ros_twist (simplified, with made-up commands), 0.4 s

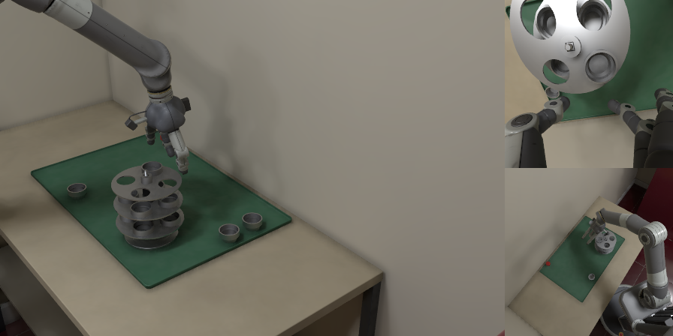R 679 81 202, 15 7 -99, -30 95 2, 67, tips 0 -46 176, 30 115 165, 0 45 178, -30 114 166. Base. Camera 653 -1401 999, 13 86 -49, 99 -15 0

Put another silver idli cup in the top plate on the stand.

twist: {linear: {x: 0.198, y: -0.058, z: -0.078}, angular: {x: 0.03, y: -0.10, z: -0.27}}
gripper: {position: 0.069}
thumb: {thumb_x: 0.000, thumb_y: 0.000, thumb_z: 0.000}
index: {index_x: 0.000, index_y: 0.011, index_z: -0.009}
middle: {middle_x: 0.000, middle_y: 0.000, middle_z: 0.000}
ring: {ring_x: 0.000, ring_y: 0.013, ring_z: -0.010}
cmd_vel: {linear: {x: 0.000, y: 0.000}, angular: {z: 0.000}}
